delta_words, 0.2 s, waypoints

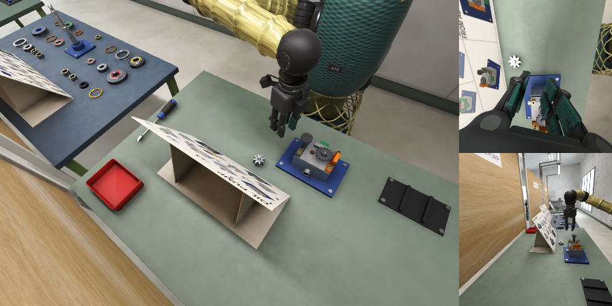R 117 510 402, 0 100 0, 83 0 56, 32. Base. Camera 674, -7 85 52, 100 8 0

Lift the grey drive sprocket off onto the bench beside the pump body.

R right 90 near 50 ccw 14 B500500500
